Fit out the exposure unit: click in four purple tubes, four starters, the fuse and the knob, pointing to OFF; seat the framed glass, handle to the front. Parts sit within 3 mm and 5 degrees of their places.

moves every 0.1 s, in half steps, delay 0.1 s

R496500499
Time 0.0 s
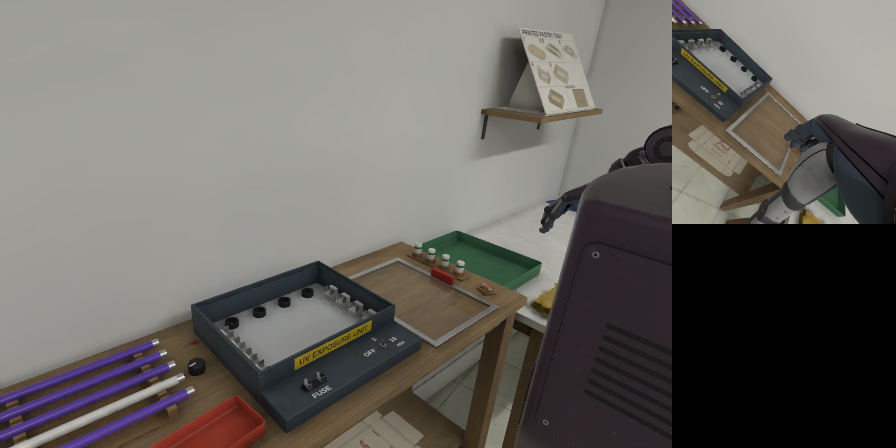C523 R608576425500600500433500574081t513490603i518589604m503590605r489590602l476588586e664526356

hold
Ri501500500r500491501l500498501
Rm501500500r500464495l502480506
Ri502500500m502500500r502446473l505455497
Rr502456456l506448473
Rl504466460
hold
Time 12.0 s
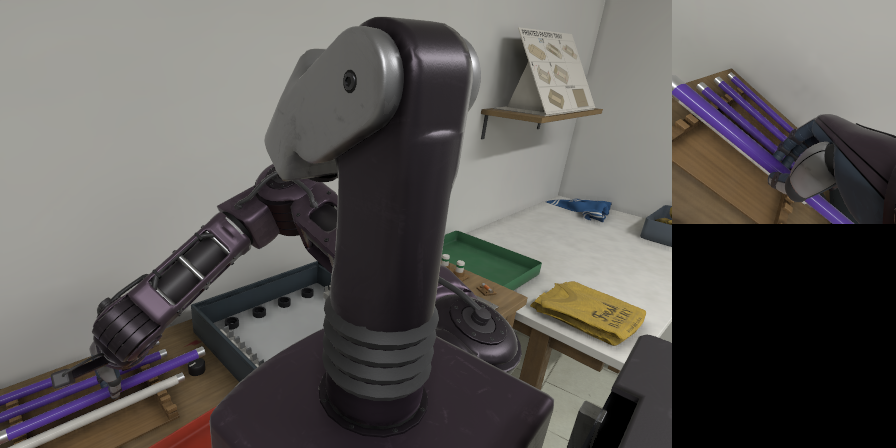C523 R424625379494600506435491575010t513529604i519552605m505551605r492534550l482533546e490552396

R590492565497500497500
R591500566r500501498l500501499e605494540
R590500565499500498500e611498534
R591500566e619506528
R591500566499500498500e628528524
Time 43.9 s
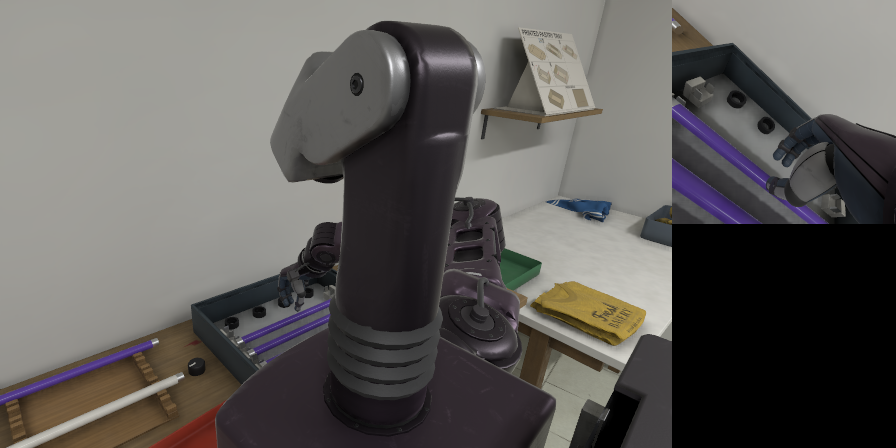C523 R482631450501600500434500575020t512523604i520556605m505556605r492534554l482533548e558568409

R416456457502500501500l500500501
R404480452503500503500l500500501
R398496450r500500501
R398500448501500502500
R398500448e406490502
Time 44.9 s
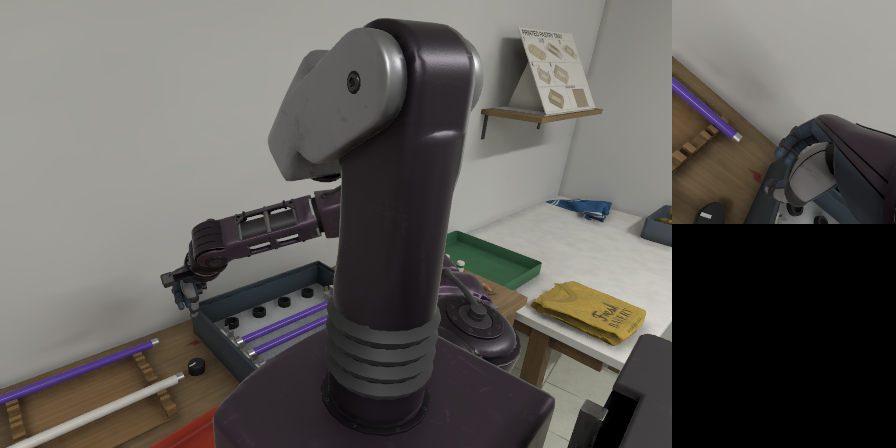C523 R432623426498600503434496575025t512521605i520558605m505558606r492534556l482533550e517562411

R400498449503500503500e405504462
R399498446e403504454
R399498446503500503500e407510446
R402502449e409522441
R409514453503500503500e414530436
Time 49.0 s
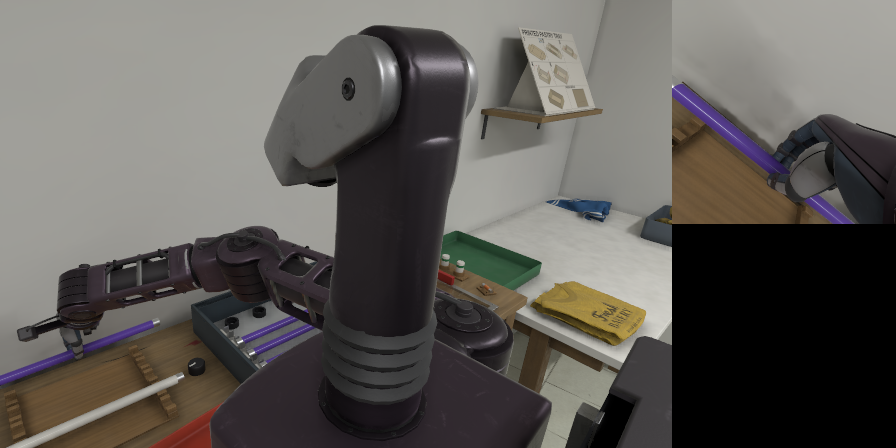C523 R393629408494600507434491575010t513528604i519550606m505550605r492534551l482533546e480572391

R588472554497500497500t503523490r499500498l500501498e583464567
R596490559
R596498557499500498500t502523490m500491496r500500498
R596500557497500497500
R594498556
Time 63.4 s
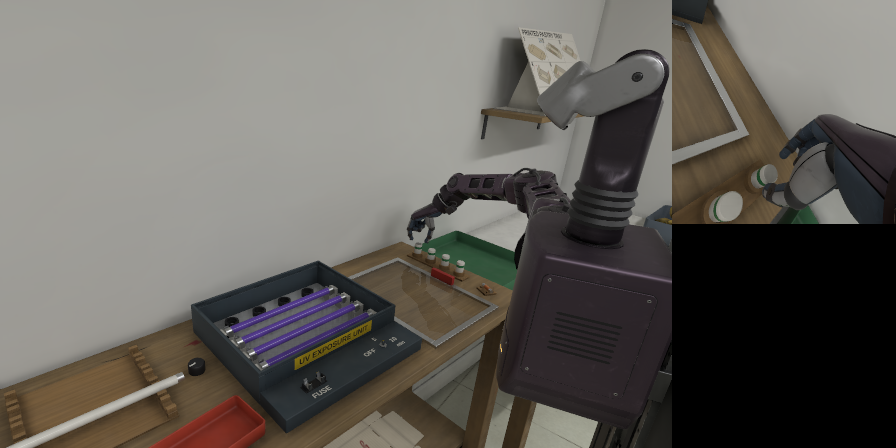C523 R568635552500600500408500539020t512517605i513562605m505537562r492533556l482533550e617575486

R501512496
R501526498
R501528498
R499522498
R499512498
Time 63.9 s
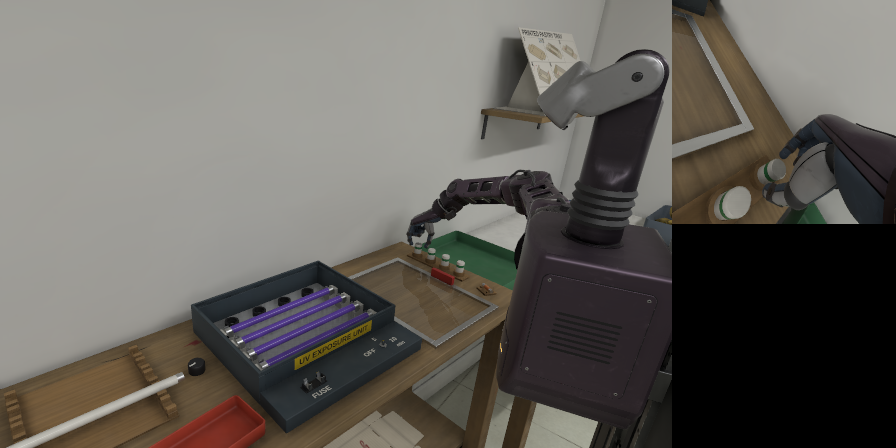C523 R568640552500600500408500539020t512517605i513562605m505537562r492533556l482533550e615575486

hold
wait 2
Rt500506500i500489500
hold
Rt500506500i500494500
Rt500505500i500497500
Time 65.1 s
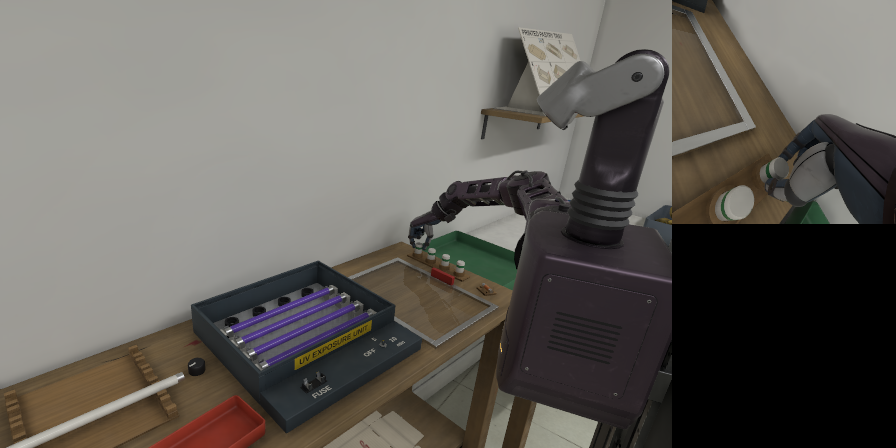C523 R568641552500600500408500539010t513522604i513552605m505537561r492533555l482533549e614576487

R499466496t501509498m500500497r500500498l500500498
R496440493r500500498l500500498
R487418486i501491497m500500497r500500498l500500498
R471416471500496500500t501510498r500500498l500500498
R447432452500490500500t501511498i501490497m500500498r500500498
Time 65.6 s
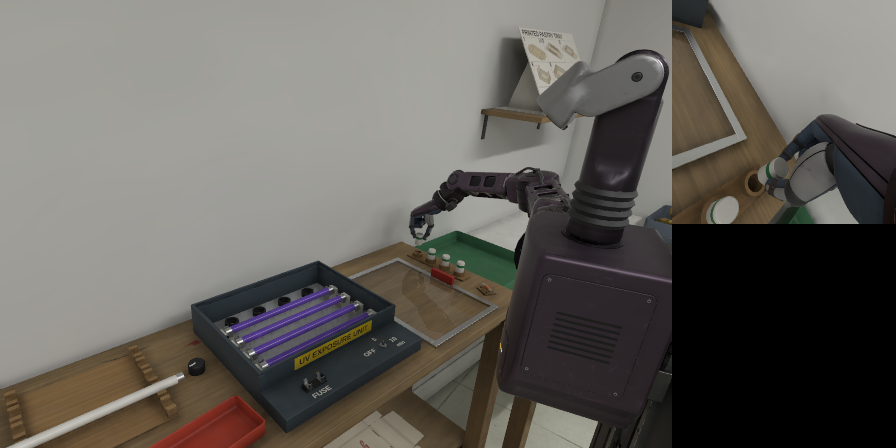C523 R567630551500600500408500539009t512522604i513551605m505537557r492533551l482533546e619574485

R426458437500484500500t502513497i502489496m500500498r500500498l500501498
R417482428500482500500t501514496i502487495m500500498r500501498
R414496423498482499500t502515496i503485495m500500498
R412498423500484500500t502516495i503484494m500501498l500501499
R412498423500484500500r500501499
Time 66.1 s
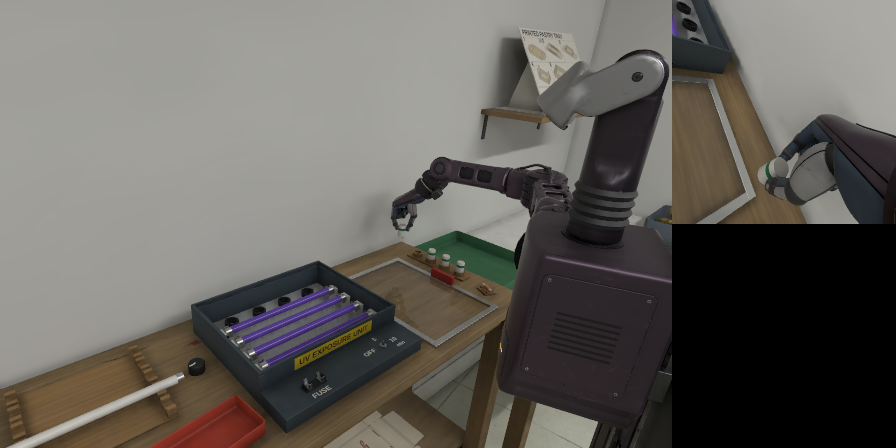C523 R549620535500600500404500527009t513523604i513551605m505537554r492534548l482534544e620573485

R412500423499484502500
R414500423498484501500
R414500423500482500500
R413498425500482500500r499501499
R412500423500484500500
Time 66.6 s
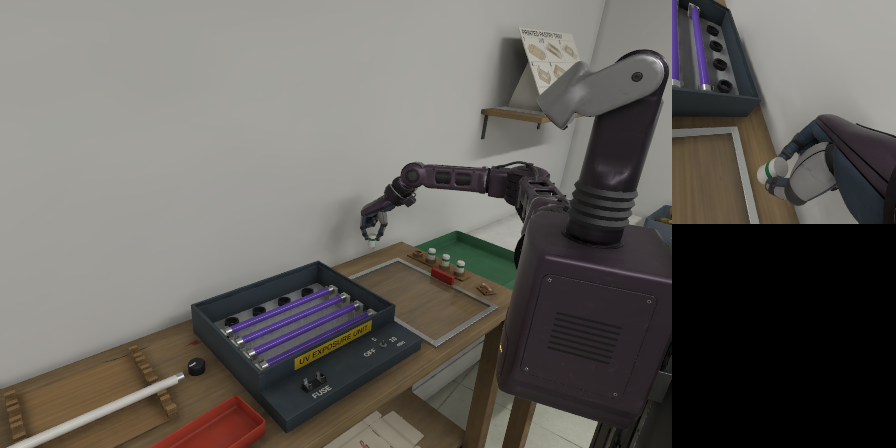C523 R527620516500600500401500513009t513523604i514551605m505538552r492535547l482535543e610572488

R414500423500484500500
R414498423499484502500
R414498423499484502500
R414498423500482500500
R414498423500482500500
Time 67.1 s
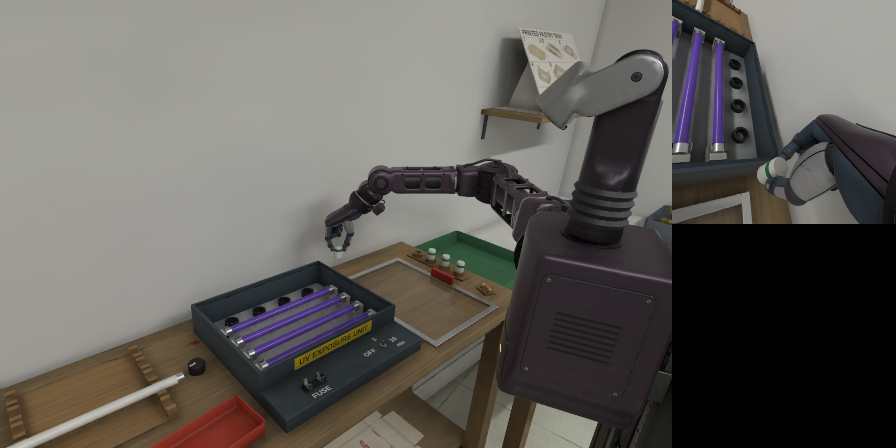C523 R501621495500600500400500496009t513523604i514551605m505538552r491536547l482535543e588572489

R414498423499484502500
R416500424499484502500
R414500423500484500500
R414498423500484500500
R414498423502484501500
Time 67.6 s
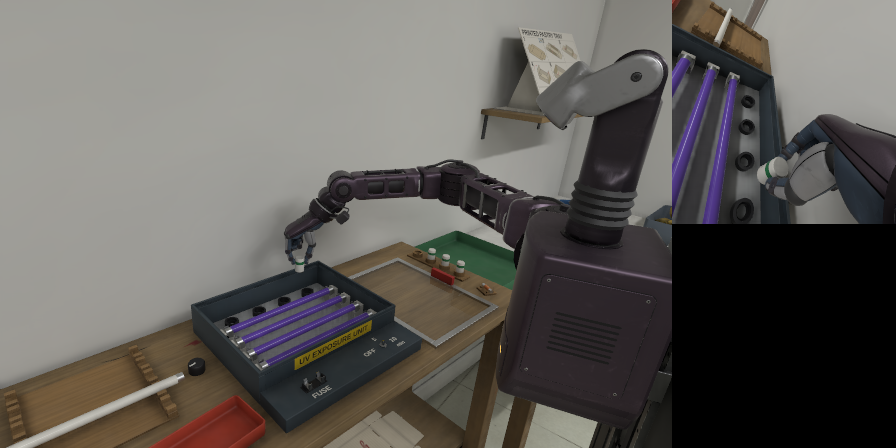C523 R481621477500600500401500483009t513523604i514551605m505538552r491536547l482535543e569572485

R416500424502484501500
R416498424499482502500
R422504430499482502500
R432516439499484502500
R447536452502488501500e439490445
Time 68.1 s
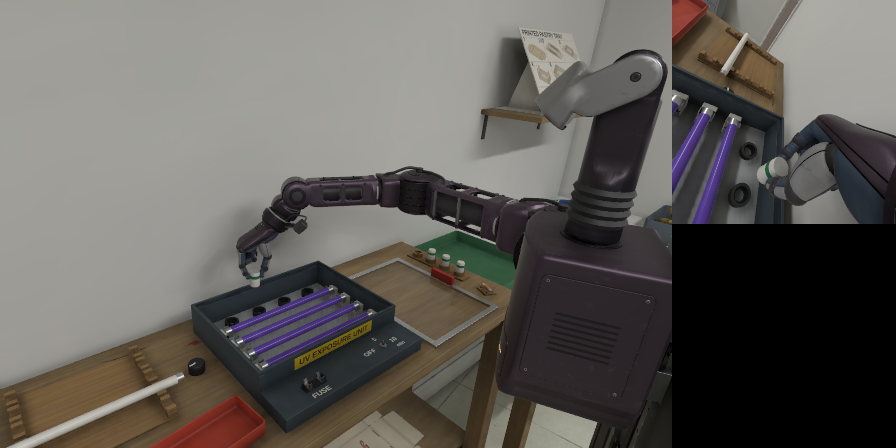C523 R458621458500600500405500467009t513523604i514551605m505538552r491536547l482535543e546575472

R460554464e453500453
R474556480501500502500e474520468
R491554487
R499534496
R501518496t503516495r500501500
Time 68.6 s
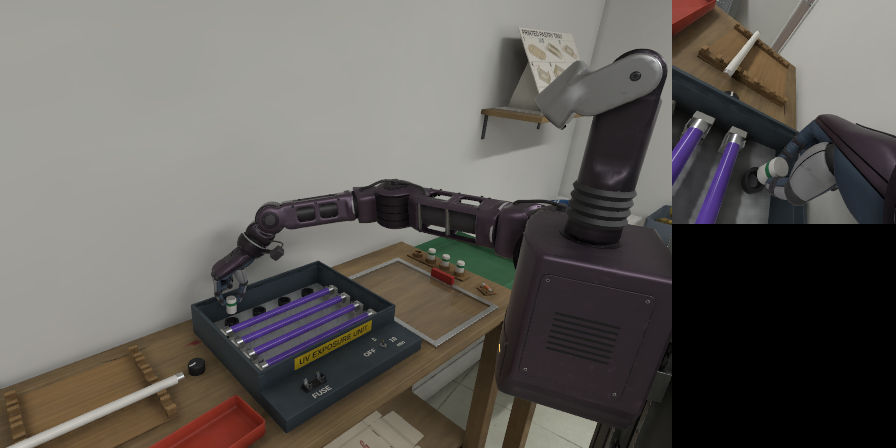C523 R449633450500600500407500463009t513523604i514551605m505538552r491536547l482535543e535578462

hold
hold
hold
R502498499
hold
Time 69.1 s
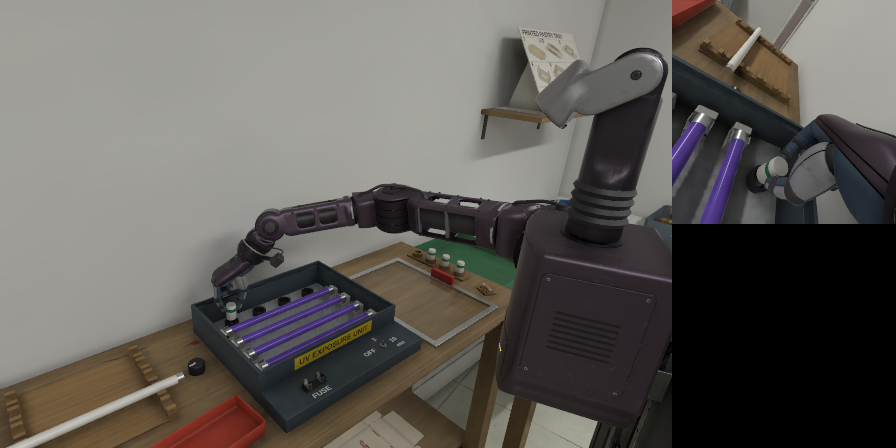C523 R449636450500600500407500463009t514523604i514551605m505538552r491536547l482535543e535580461

R500504500499500498500
R499508502
R500510500
R500508500
R501506498
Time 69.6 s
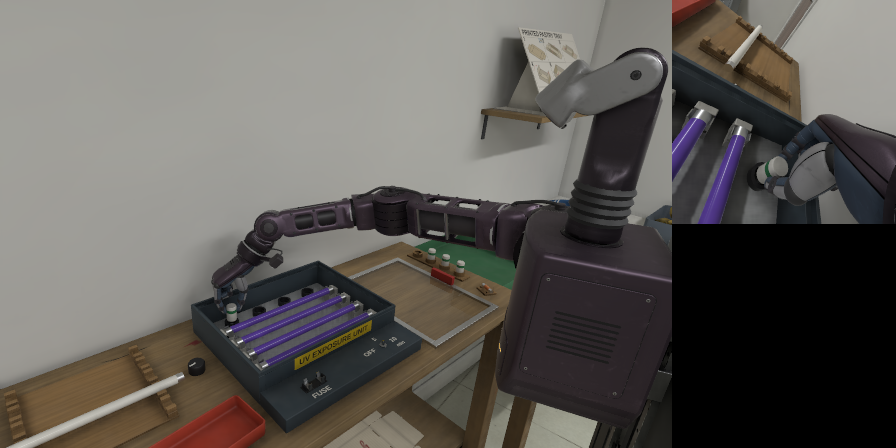C523 R449637451501600499407501463009t514523604i514551605m505538552r491536547l482535543e534581460

R501506498
R501504498
hold
hold
hold
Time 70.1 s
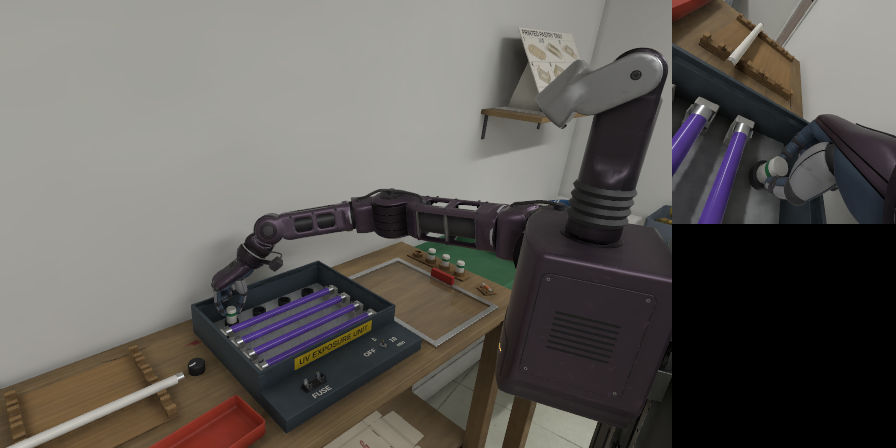C523 R449639451501600499407501463009t514523604i514551605m505538552r491536547l482535543e534582460

hold
hold
R504500499
hold
R504498499
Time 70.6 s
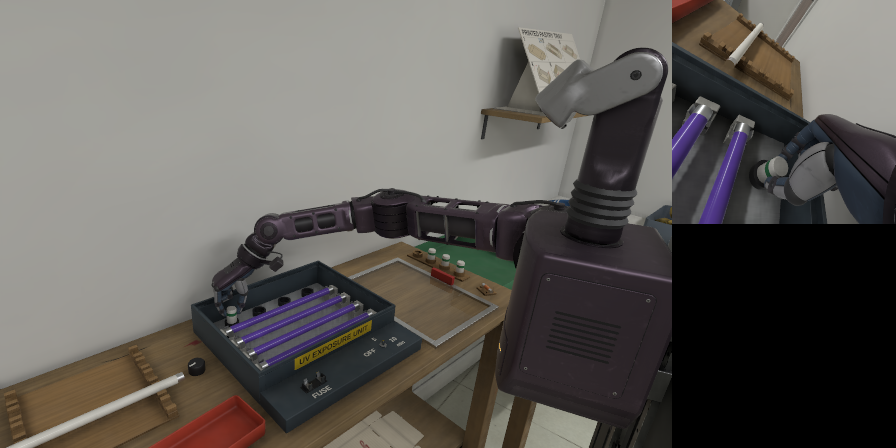C523 R449639451501600499407501463009t514524604i514551605m505538552r491536547l482535543e534582460

hold
R502498499
Rt501512497i501488496
Rt500504499i500496499
Rt500499500i500501500
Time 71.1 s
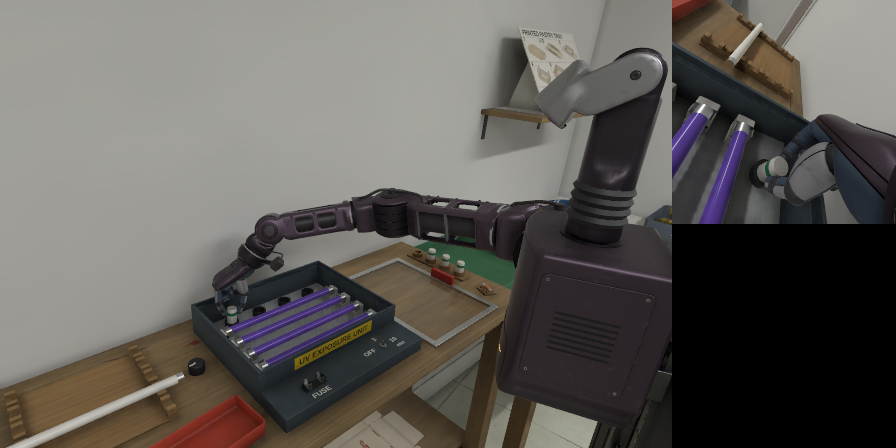C523 R449639451501600499407501463009t514523604i513552605m505538552r491536547l482535543e534582460

Rt500497500i501503500
Rt500495500i501504500
hold
Rt500498500i500504500m500499502r500500501l500500501
Rt499500500i499503500m500499505r500498503
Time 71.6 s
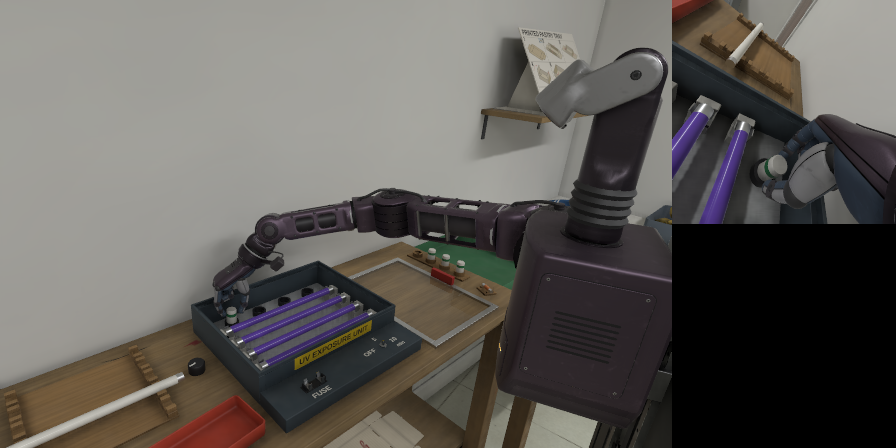C523 R449639451501600499407501463016t514519604i514557606m505538553r491536547l482535543e535582460

R501496496r500498506l501498504
R501488496m500500505r500499503l500499503
R502478499m500500505r500500502l501498503
R504472499r500500502l501499502
R508474500m500499503l501499502
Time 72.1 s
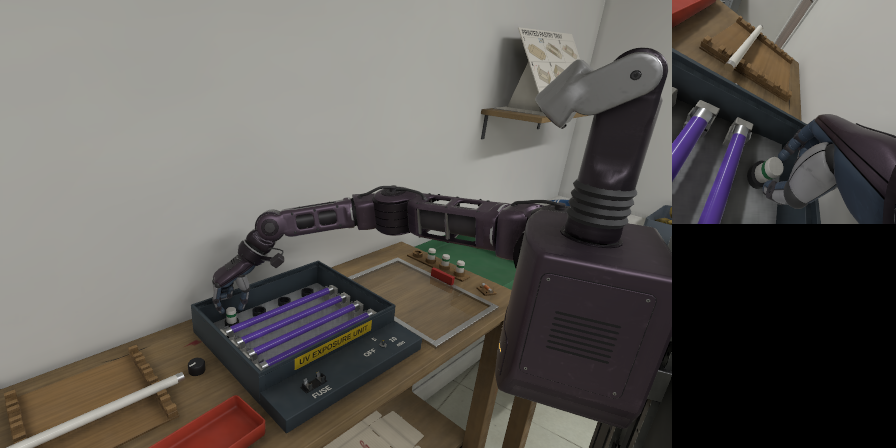C523 R449635451501600499407501463017t513519604i513559606m505537561r491534552l482532547e535580462

R516484502m500500501
R522494504502500501500m500500501r500500502l500500501
R522500504501500502500l500500501
R516504502
R509510498
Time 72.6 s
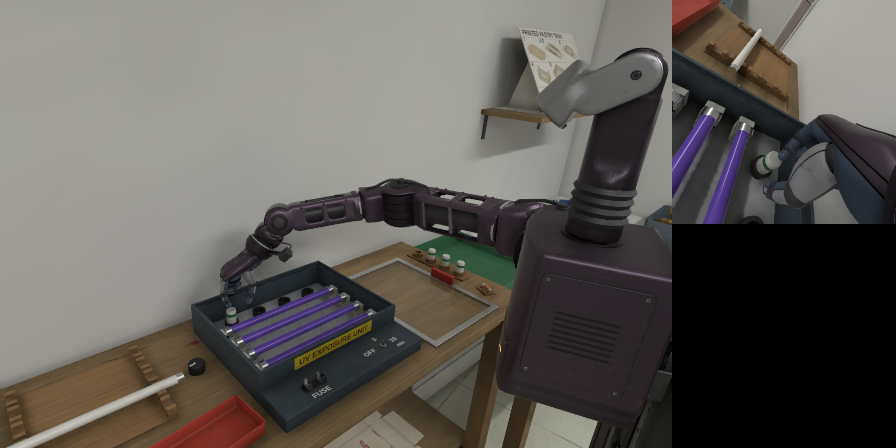C523 R454634452500600500407500463016t513519604i513559606m505537562r491534555l482532549e540578467

R503514497l500501501
R501518498
R502524499i499501500
R502528499
R502530499
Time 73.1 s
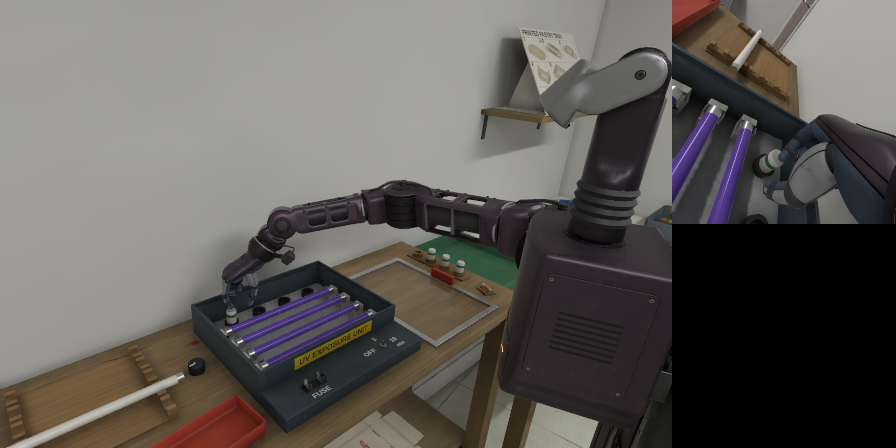C523 R454635452498600499407498463016t513519604i512557604m505537562r491534555l482533550e540580467

Ri500503501
hold
hold
R504518501t499498500i500508502e499494498
R504506499i500509502e500488500
R502498499
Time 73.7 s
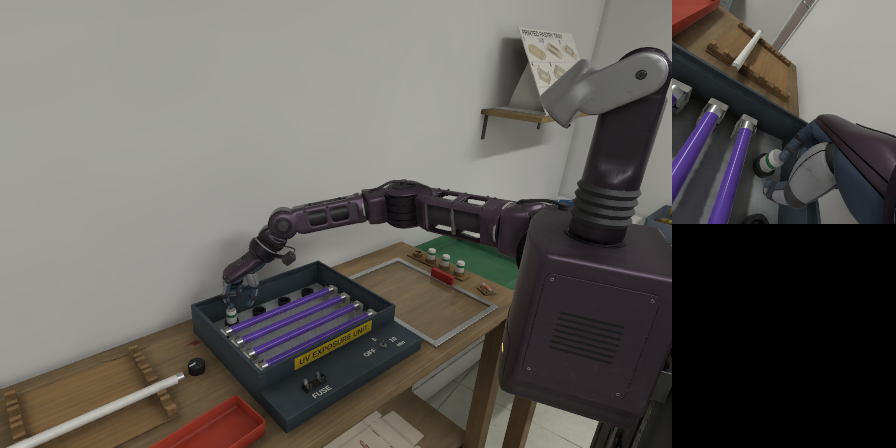C523 R454635452498600499407498463018t513518604i513559605m505537562r491534555l482533550e540578467

R501488498i500508501
R507470504t500499500
R521454512i500499499
R549460531500508500500i500496499
R572480548500516500500
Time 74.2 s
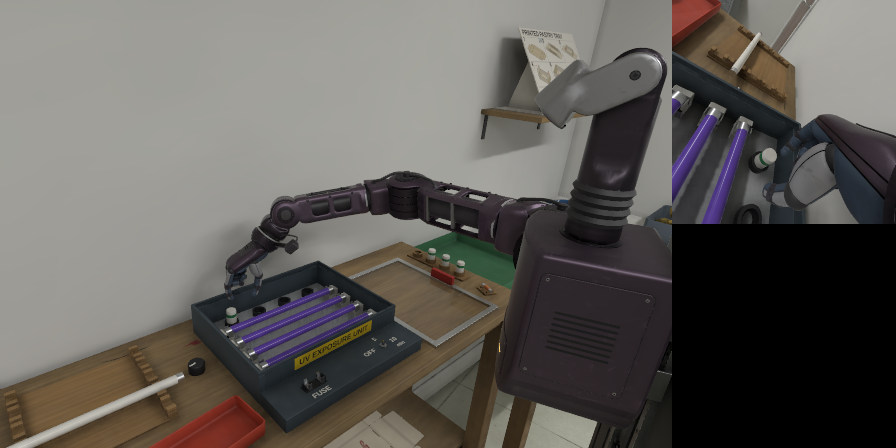C523 R459628456500600500407500464021t512517604i513564605m505537562r491534555l482533550e545573472

R584494562500518500500i500498500
R590498563501516498500e590482551
R592498564501516498500i500499500e589482544
R592498564500516500500
R592500564500516500500
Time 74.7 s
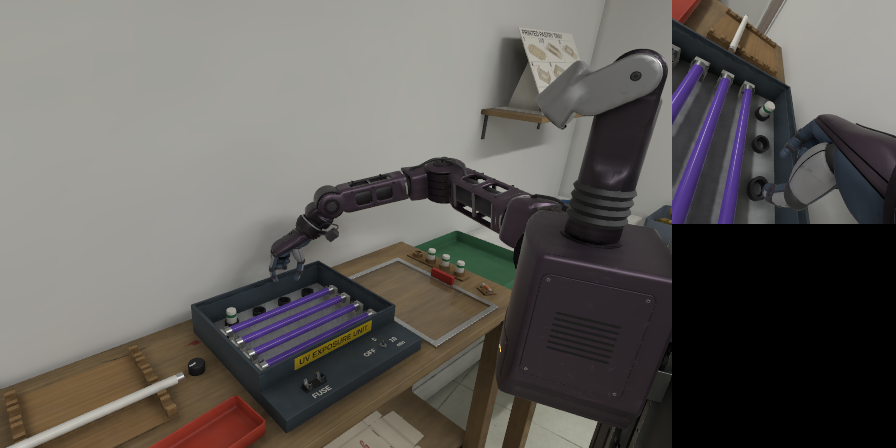C523 R479627471500600500402500478021t512517604i513563605m505537562r491534555l482533550e564570483

R592500564500518500500
R592498564501518498500
R590498563501516498500
R590498565501516498500
R590500565500516500500
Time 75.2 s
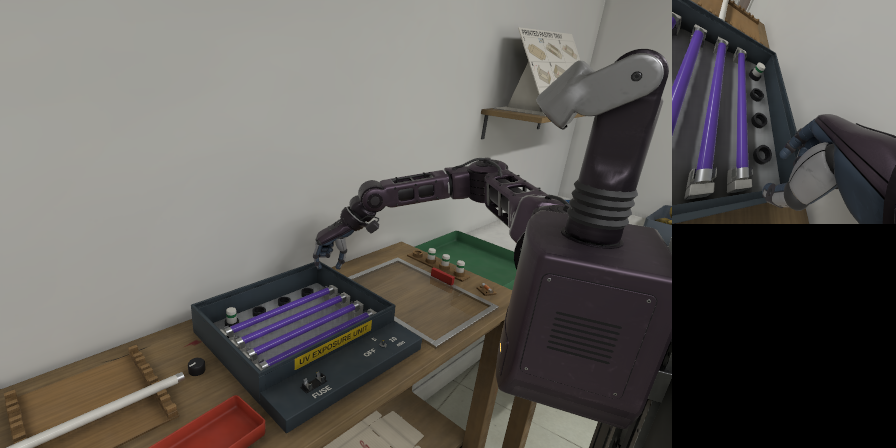C523 R506627490500600500400500495020t512517604i513562605m505537562r491534555l482533550e594571489

R590500563500516500500
R590500563501516498500
R592498564501518498500
R591498566500518500500
R590500565500516500500
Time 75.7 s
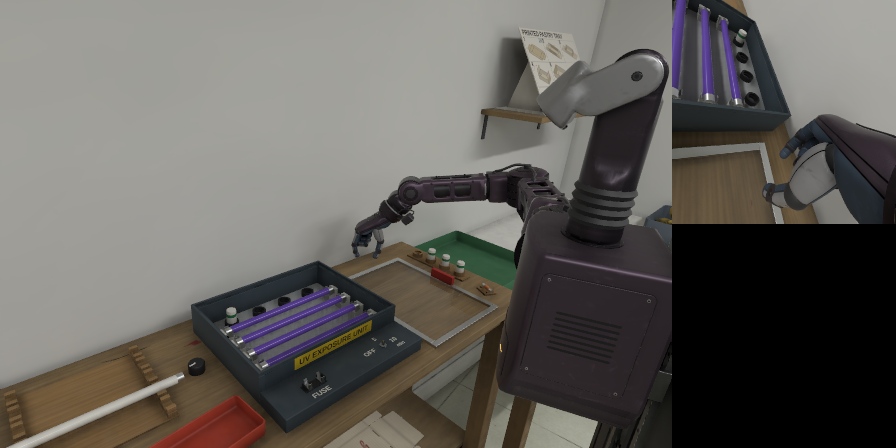C523 R527627506500600500400500509020t512517604i513562605m505537562r491534555l482533550e612573487

R591500566501516498500
R590500565501516498500e550510479
R590500565500516500500e544514477
R590500565500518500500
R590498565500518500500
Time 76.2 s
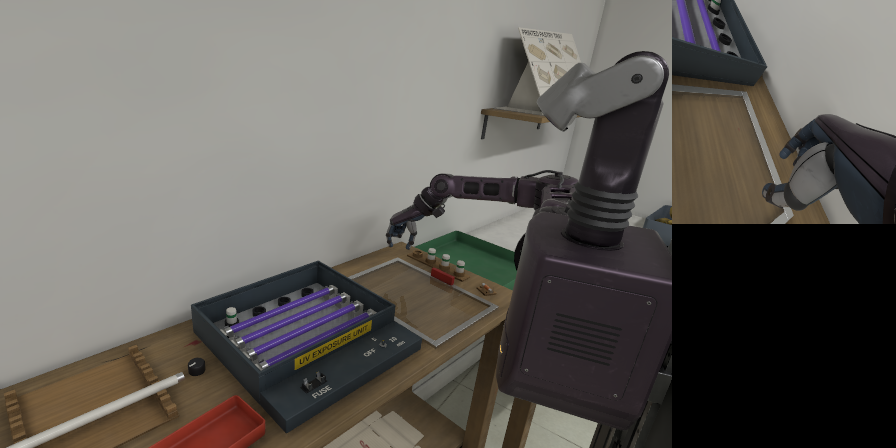C523 R554627525499600500403499525020t512517604i513562605m505537562r491534555l482533550e629576481

R590500563501516498500
R586500562501516498500
R574510554500516500500
R558522544500512500500
R535532524502506499500
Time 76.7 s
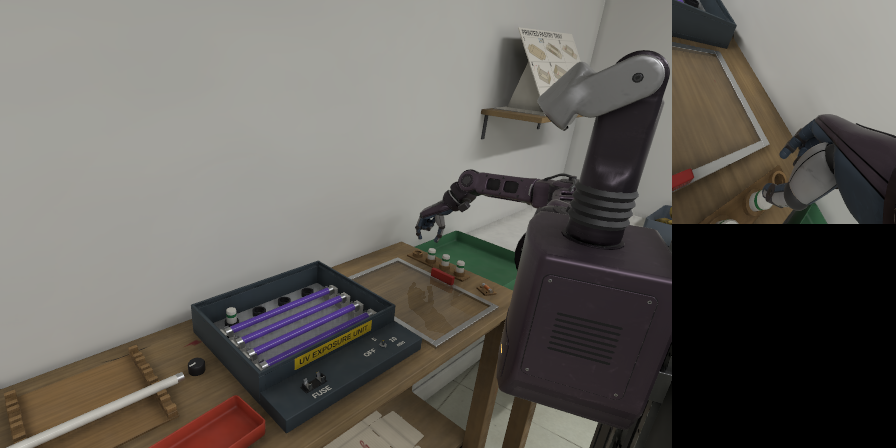C523 R573629540499600499407500538020t512517604i513562605m505537562r491534555l482533550e633576479

R514534510502502499500
R504524501
hold
hold
hold
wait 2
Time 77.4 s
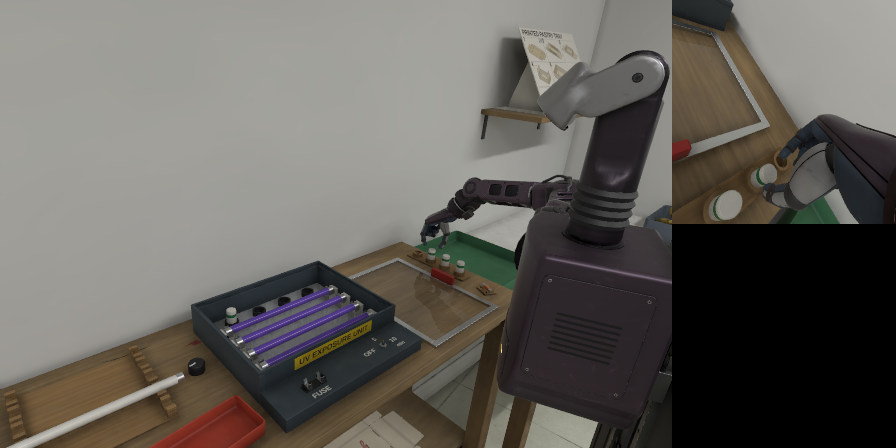C523 R577635542500600500408500539020t512517604i513562605m505537562r491534555l482533550e632577479

R495500496
hold
hold
hold
R500512500
R502526501
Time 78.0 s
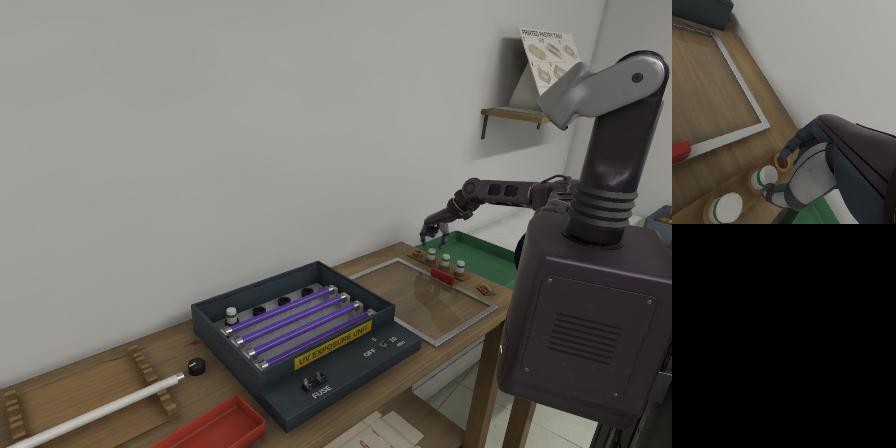C523 R576635542500600500408500539020t512517604i513562605m505537562r491534555l482533550e632577479

R500530500
R499522498
R499512498
hold
hold
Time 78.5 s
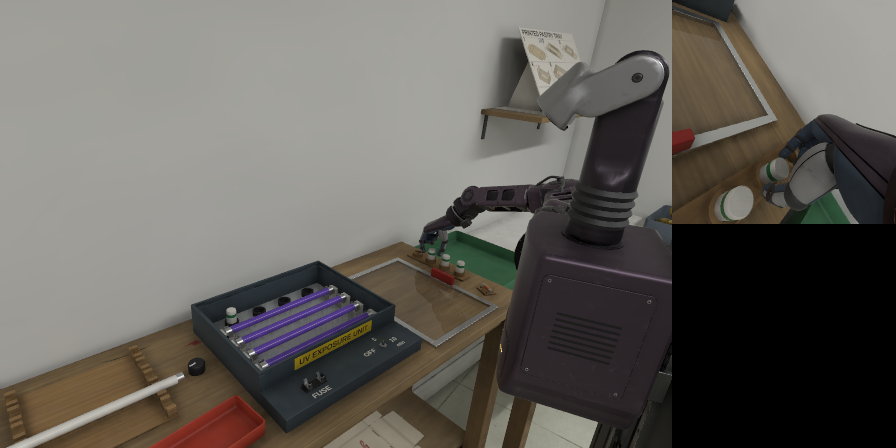C523 R577641543500600500408500539020t512517604i513562605m505537562r491534555l482533550e630577480

hold
Rt500511500i500489500
Rt500504500i500496500
Rt500503500i500496500
Rt500504500i500495500
Rt500504500i500495500
hold
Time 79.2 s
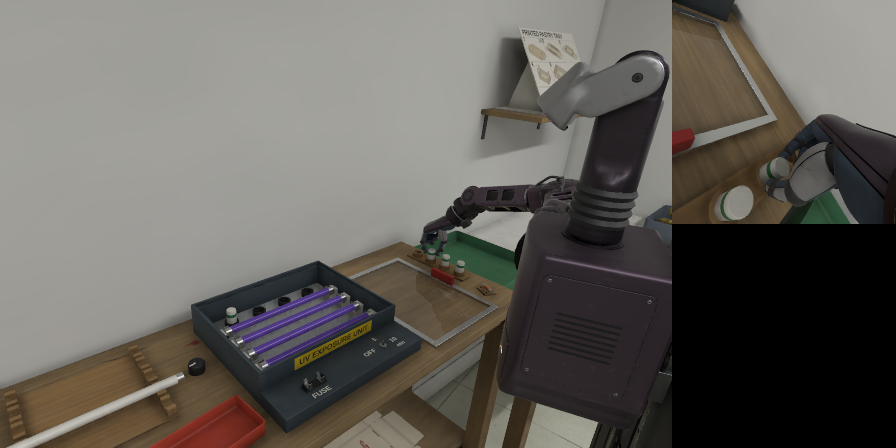C523 R577641543500600500408500539012t512522604i513556606m505537562r491534555l482533550e630577480

Rt501504499i501495499
Rt501510497i502489496m500500498r500500498l500500498
Rt502516495i503483494m500500497l501500498
Rr500500498
R499488498t501517495m500500497r500500498l501500498
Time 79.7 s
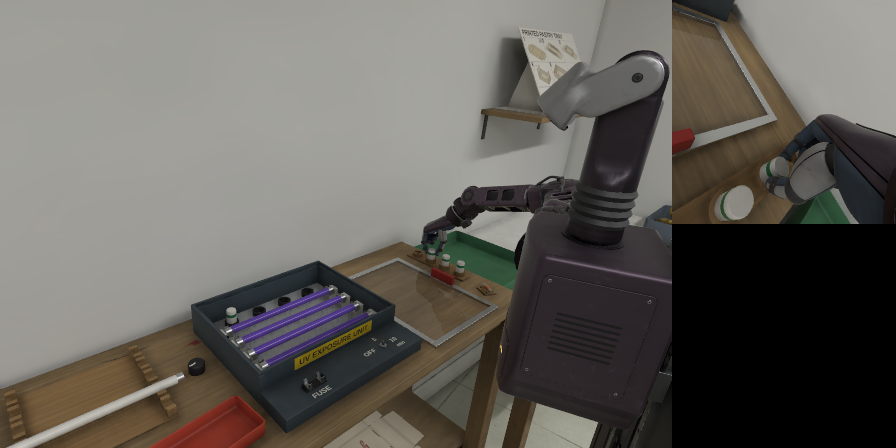C523 R577641543500600500408500539008t513524604i513552605m505537561r491534554l482533549e630577480

R499468498r500500498
R494442492t502517495m500500497r500500498l500500498
R487420488r500500498l500500498e515500490
R471418477500496500500e507498498
R446432462500490500500i502484494m500500498r500500498l500500498e498498501
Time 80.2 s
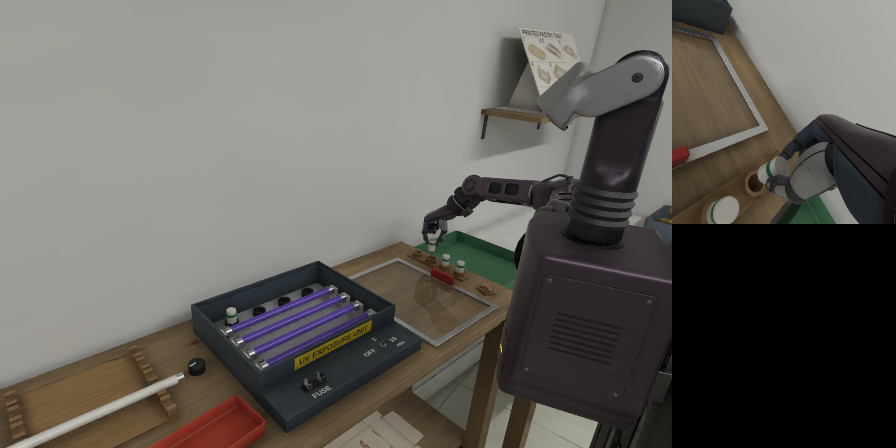C523 R576630542500600500408500539008t512525604i513553605m506537557r492534551l482533546e633577479

R426458448498486499500
R414480438500482500500
R409494434500480500500m500500498r500501498l500501499
R409500434500482500500
R407500434500482500500
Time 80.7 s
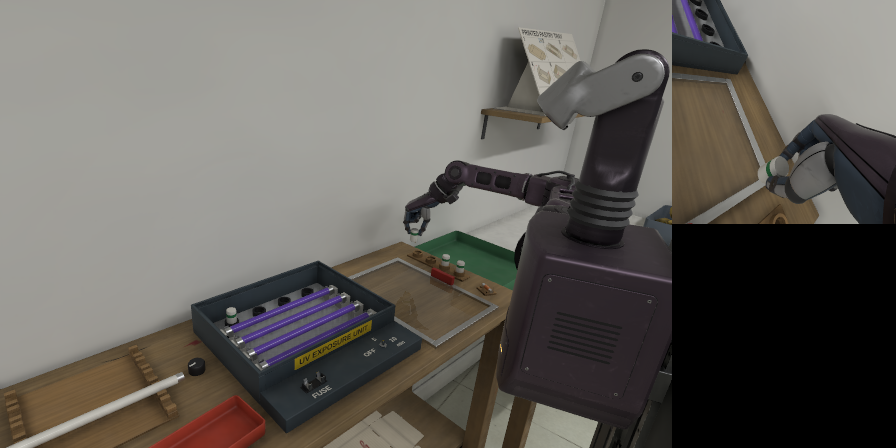C523 R555620527500600500403500525008t513525604i513552605m506537554r492535548l482534544e628575481

R407500434500482500500
R407498432498482501500m500501499r500501499l500501499
R407498432499482502500
R409500434500482500500
R409500434500482500500
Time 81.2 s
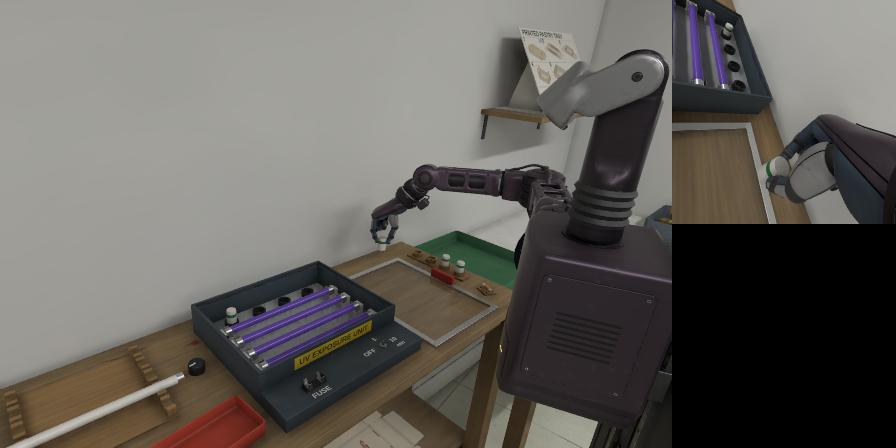C523 R533621512500600500401500511008t513525604i513552605m506538553r492536547l482535543e618573486

R409500432500482500500
R409498432500482500500e423486509
R407498432499482502500e415484507
R409498434499482502500
R410498435500482500500
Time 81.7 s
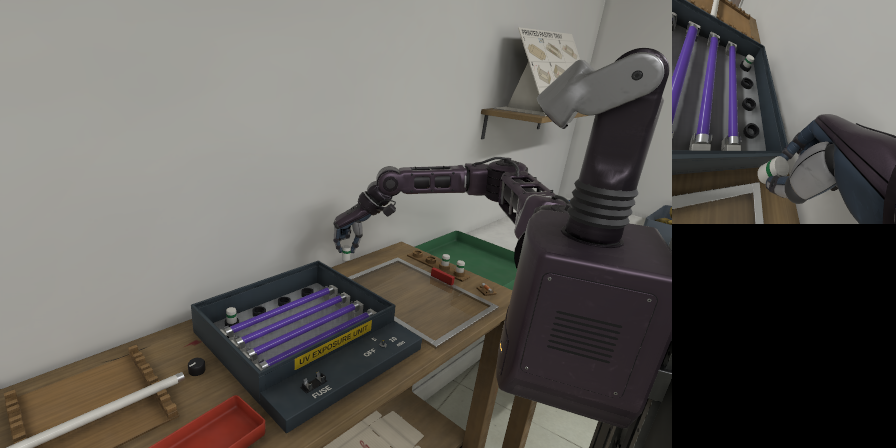C523 R509621495500600500400500495008t513525604i513552605m506538552r492536547l482535543e597570489

R410498435500482500500
R410500435500482500500
R409498432501482502500e404496479
R411500433501482502500e404496472
R411500433499480502500
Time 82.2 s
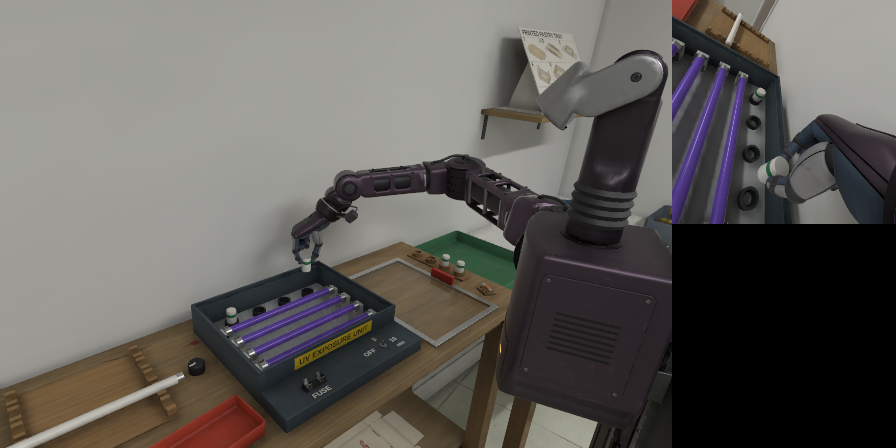C523 R485621478501600500402501478008t513525604i513552605m506538552r492536547l482535543e573568486

R418506439500480500500
R430518447500484500500
R445536459501488502500
R461554470
R476560481
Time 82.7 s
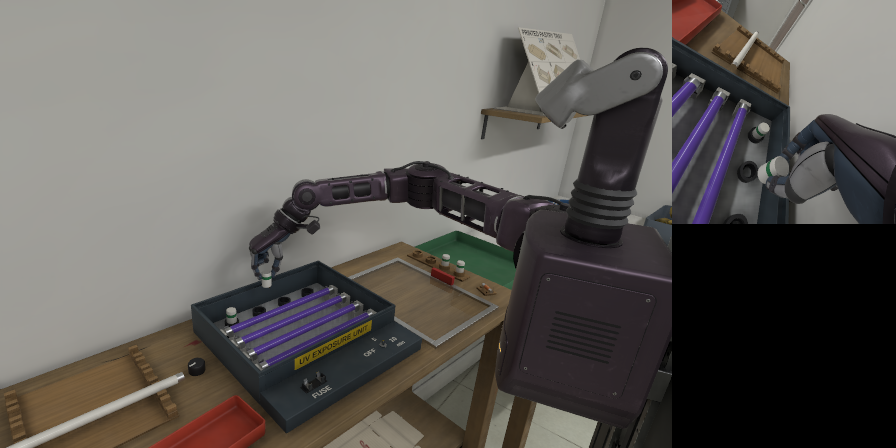C523 R464626463500600500407500463008t513525604i513552605m506538552r492536547l482535543e549574475

R491550489
R497532495
R501514496500500500500
hold
hold
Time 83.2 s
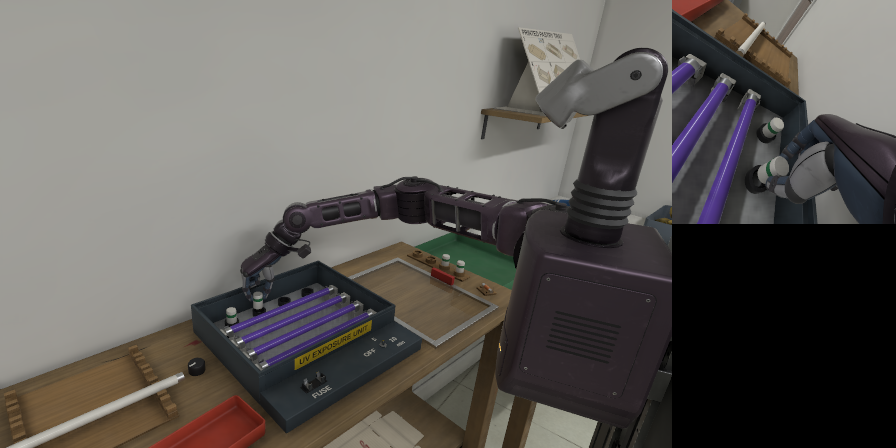C523 R462636462500600500407500462008t513525604i513552605m506538552r492536547l482535543e547579473

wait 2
R502498499
R504498499
hold
R502498499
hold
